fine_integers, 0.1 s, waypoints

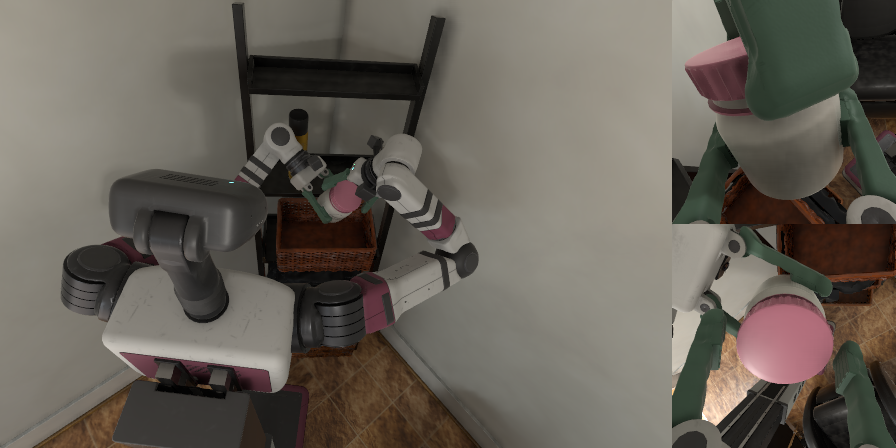R 392 -208 1328, 23 39 -89, -12 -90 -43, 93. L 404 -189 1270, -43 -75 -50, -87 50 0, 80. Camera -183 -171 2012, 58 -2 -81, 9 -99 10
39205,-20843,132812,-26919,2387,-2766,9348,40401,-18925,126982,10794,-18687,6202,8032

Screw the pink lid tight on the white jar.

39091,-20819,132810,-26491,-8414,-4990,9348,40350,-18892,127076,10745,-18723,6234,6600
